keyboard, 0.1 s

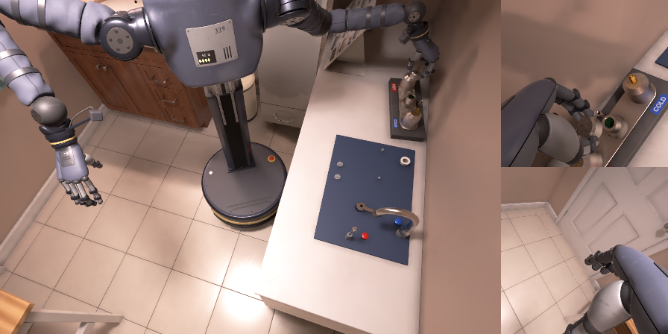R -495 688 351, 0 100 0, 21 0 -98, 96, tips 15 -12 123, 21 106 124, 4 106 125, -13 107 122, -28 104 102. L 562 816 831, -4 100 0, -81 -3 58, 24, tips 15 -26 124, 24 -65 125, 5 -66 125, -10 -42 56, -21 -41 51. Base. Camera 1011, -7 87 48, 100 8 0

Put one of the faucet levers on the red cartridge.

L> d7 r2 w14 q4 x15
